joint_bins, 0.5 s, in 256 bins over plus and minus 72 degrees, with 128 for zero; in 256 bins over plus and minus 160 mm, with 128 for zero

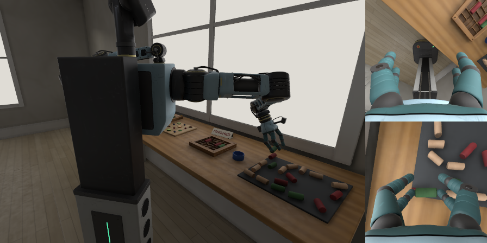R joints 94 81 -118 87 -112 85 42, 364 -605 887, -25 -44 -86, -86 50 0, 45, tips 19 -31 131, 19 31 131, -19 31 131, -19 -31 131. L joints 105 17 -81 103 -73 99 -2, 369 -9 1123, 0 0 -100, 0 -100 0, 112, tips 19 66 131, 19 -66 131, -19 -66 131, -19 66 131. Torso joints 721. Base. Camera -580 -334 1283, 93 20 -29, 21 -98 0

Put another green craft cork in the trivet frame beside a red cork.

125 103 133 131 140 140 156 102 128 128 128 128 128 128 128 128 128 128 130 128 128 128 128 128 128 128 128 255 128 128 128 128 128 128 128 128 128 128 128 128 129 128 128 128
